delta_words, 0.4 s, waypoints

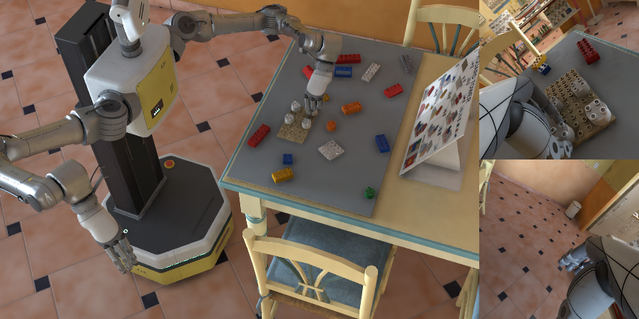R -407 1323 793, 0 100 0, 64 0 -77, 104, tips 9 -10 133, 25 112 135, 7 113 135, -11 113 131. L 145 1567 1481, 0 100 -2, 41 2 91, 13, tips 15 -31 134, 18 -72 135, 7 -48 68, -11 -47 60. Base. Camera 1608, -6 78 63, 100 7 0

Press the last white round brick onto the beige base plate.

R right 0 tipaway 0 L down 8 close 13t502468488i504532487m500500500r500500500 B499500500
